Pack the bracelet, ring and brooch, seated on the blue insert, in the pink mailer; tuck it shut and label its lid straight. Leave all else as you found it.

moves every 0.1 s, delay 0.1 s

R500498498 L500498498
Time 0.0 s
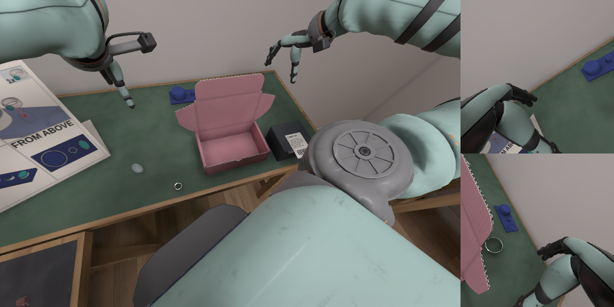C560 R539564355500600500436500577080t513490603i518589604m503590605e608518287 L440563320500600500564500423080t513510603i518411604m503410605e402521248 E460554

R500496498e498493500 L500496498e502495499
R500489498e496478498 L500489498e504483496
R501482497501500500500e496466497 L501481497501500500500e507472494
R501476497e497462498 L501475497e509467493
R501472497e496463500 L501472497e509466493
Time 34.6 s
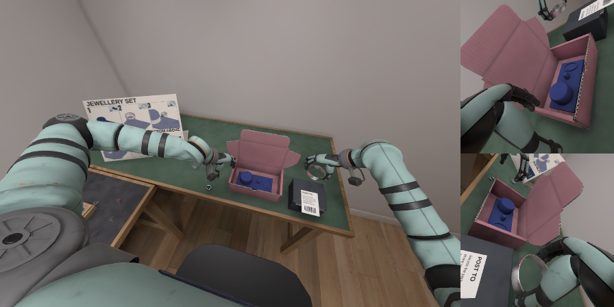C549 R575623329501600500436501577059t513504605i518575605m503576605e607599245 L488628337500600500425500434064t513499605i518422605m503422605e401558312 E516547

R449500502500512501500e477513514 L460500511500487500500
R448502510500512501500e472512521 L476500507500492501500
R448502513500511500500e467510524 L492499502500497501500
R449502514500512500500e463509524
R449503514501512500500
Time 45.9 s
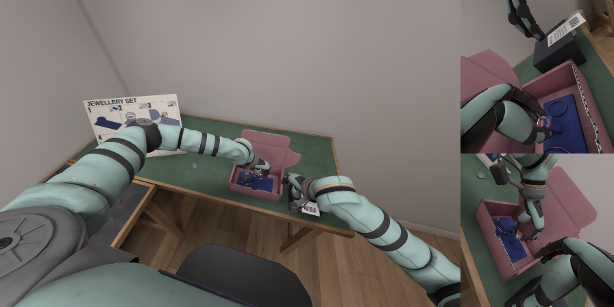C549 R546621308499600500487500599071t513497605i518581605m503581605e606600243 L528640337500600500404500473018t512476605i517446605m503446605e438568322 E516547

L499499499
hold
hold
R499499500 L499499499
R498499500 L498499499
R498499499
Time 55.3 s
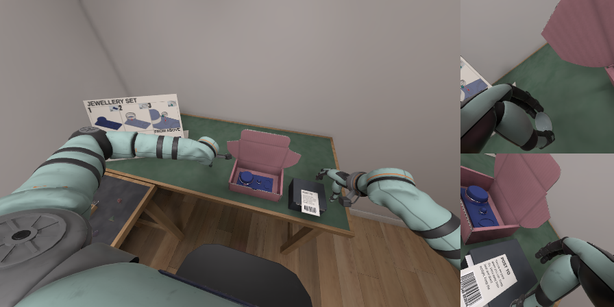C549 R578621313500600500487500599071t513497605i518581605m503581605e621587228 L475633352499600500523500403030t512482604i518439605m504439605e409569315 E516547

L549489480500512499500e534504511
L550492482500512499500e537505509
L551494483500511500500
L551495485500511500500t501491498i499505499m500504499
L551497486500512499500t501489498i499506499
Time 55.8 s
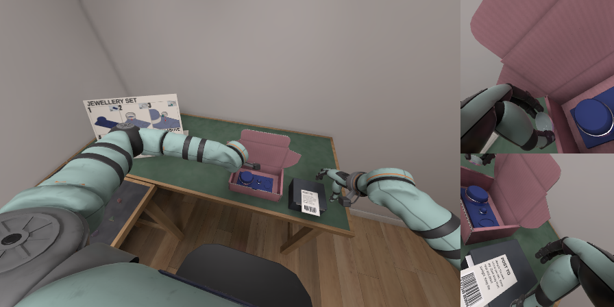C549 R578620313500600500487500599071t513497605i518581605m503581605e621587228 L503628342499600500501500400030t513482604i518439605m504439605e429571321 E516547

L551498488500512499500
L551499489500512499500
L546503491500511499500e538503495
L538509493501509499500e532504493
L523521495501505499500e521511492
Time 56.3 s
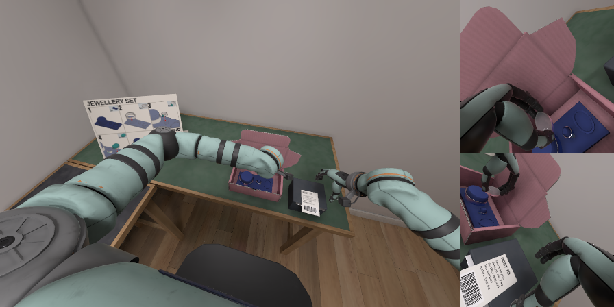C549 R578621313500600500487500599071t513497605i518581605m503581605e621587228 L531629336499600500479500402030t513482604i518439605m503439605e452573320 E516547

L509531497500502499500
L501522500
hold
R499498499 Lt500491498i499505499
Lt500493499i499504500
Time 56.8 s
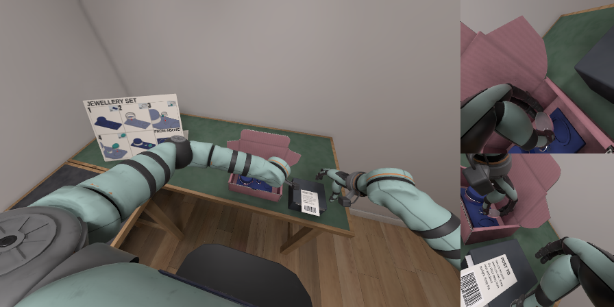C549 R578620313500600500487500599071t513497605i518581605m503581605e621587228 L538639335499600500475500403030t513482604i518439605m503439605e458578317 E516547

hold
Lm500503499
Li500505499
L498499500
hold
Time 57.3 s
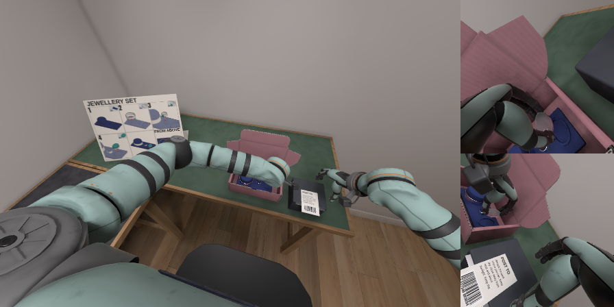C549 R578620313500600500487500599071t513497605i518581605m503581605e621587228 L537639335500600500475500403030t513482604i518439606m503439605e458578317 E516547

hold
hold
L498512497511504497500
L497524495520508495500
L497520495515506496500t500491498
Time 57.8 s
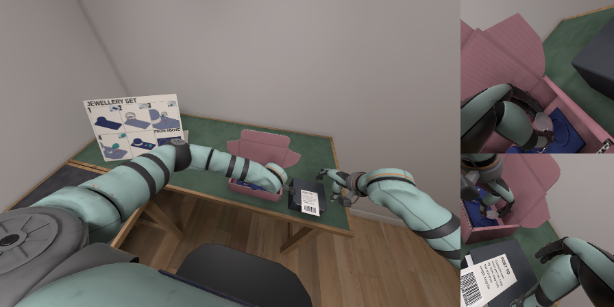C549 R578620313500600500487500599071t513497605i518581605m503581605e621587228 L537643335502599511471511405030t512482604i518440605m503439605e457580316 E516547

L498512496t501490498i499505499m501504499
L498505497500501499500t501492498i499504499m501503499
L499502497496500501500
L499502500488500503500t500493499e504491504
L499503503483500505500
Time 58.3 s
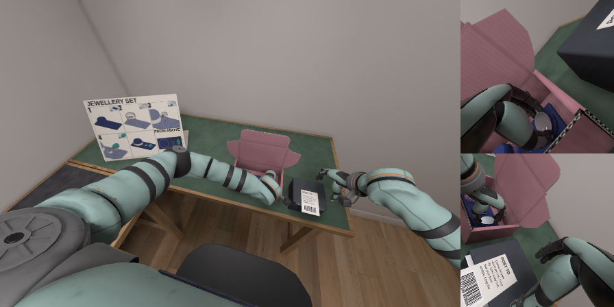C549 R578620313500600500487500599071t513497605i518581605m503581605e621587228 L537649334504599515468515407030t513481604i518438605m504438605e457585314 E516547

L499501503488500503500
hold
L498499500499500500500t500491499i500507499m500505500
Lt500490498m500505499
hold
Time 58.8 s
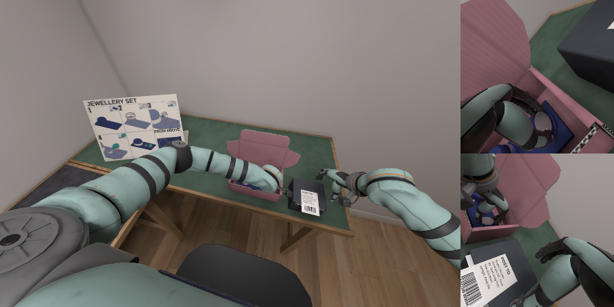C549 R578620313500600500487500599071t513497605i518581605m503581605e621587228 L537649335500600500467500406030t513482604i518439605m503439605e458582316 E516547

Lt500492498i499505499m500504499
L499499499t500498500i500502500m500501500
L499498499t500501500i500499500m500499500
Lt500501500i500498500m500498500
Lt500502500i500498500m500498500
Lt500502500i500498500m500498500
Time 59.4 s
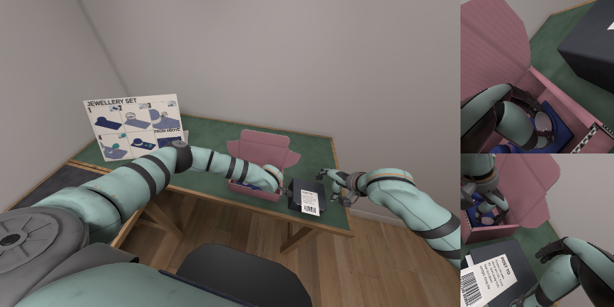C549 R578620313500600500487500599071t513497605i518581605m503581605e621587228 L537649334500600500467500406033t513483604i518437606m503437605e458582316 E516547

L498497499t500506500i500495500m501494500
L498492499t500505500m500495500
L499486500m500498500
L499476500
L499468499
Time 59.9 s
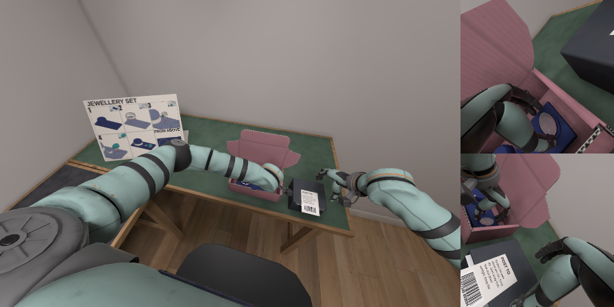C549 R578620313500600500487500599071t513497605i518581605m503581605e621587228 L537646335500600500467500406043t513488604i518432605m503432605e457580316 E516547

L499463499e498479509
L499463499
L499476499
L500490499
hold
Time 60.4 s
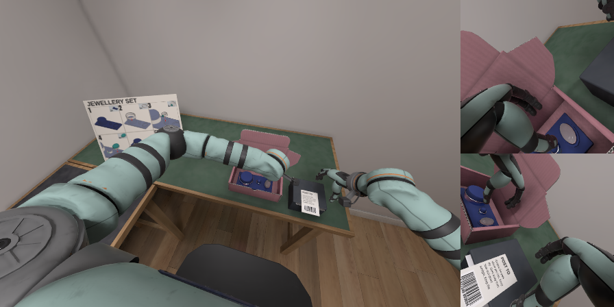C549 R578621313500600501487499599071t513497605i518581605m503581605e621587228 L537630335501600500467500406044t512489604i518432605m503433605e455572320 E516547

hold
R493495507502487499500t500502500i500498500m500497500 L488496502502513500500t500502500i499499500m500498500
R487491515504475497500t500508500i500492500m500491500 L477493505505526501500
R484489519505472497500t500511500i500489500m500489500 L472491507506530501500
R484489519505471497500t500503500i500498500m500499500 L472491508505531501500i500499500
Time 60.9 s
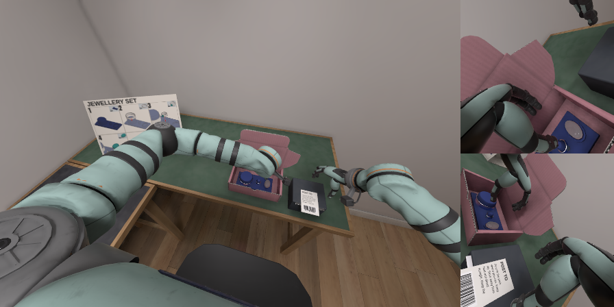C549 R575619316502600504469497595065t513500605i518578605m503578605e620586231 L532628336500600504450503414046t512490604i518431605m503431605e447570322 E516547

R486489518505471497500t500514500i500492500m500496500 L474490509505531501500e461478503
R487489517505472497500t500502500i500497500e493498524 L477488510505531501500
R487489517505472497500t500502500e490500526 L478486510505531501500
R487489518505471497500 L479485511505531501500
R486489518505471497500 L480484512504531501500
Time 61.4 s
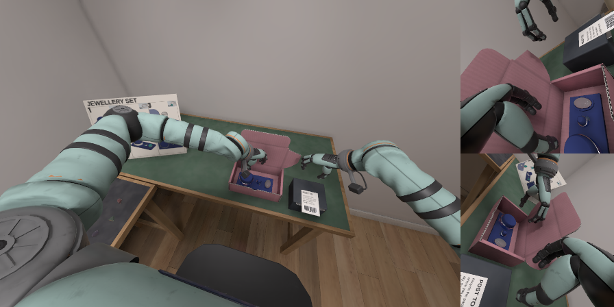C549 R568614327503599514424493564047t513510605i518569606m503570605e618584243 L520623341503599514410508456047t512491604i518431605m503431605e427558323 E516547

R486490517505472497500 L481484513504531501500
R488491515505475497500 L484483515505526500500
R490491513504478497500 L487484515505522500500e489500497
R490491513504478498500 L488485512504523501500e482526496
R488491515505475497500 L485485513504527501500e488529497
